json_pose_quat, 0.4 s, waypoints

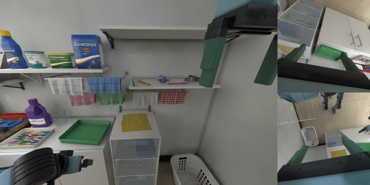R 298 -209 1401, 0 0 -100, 0 100 0, 110. L 461 220 1007, 57 0 -82, 1 100 0, 110. Base. Head -8 20. Camera 158 -13 1434, 93 -12 -34, -13 -99 0
{"right": {"position": [0.298, -0.209, 1.401], "rotation": [0.002, 0.000, 1.000, 0.000], "gripper": 0.110}, "left": {"position": [0.461, 0.220, 1.007], "rotation": [0.301, 0.002, 0.954, -0.001], "gripper": 0.110}, "base": [0.000, 0.000, 0.000], "head": [-0.132, 0.349]}

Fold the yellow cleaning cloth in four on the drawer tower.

{"right": {"position": [0.300, -0.208, 1.400], "rotation": [0.000, 0.000, 1.000, 0.001]}, "left": {"position": [0.463, 0.220, 1.006], "rotation": [0.299, 0.002, 0.954, -0.001]}, "base": [0.105, 0.006, -0.031]}
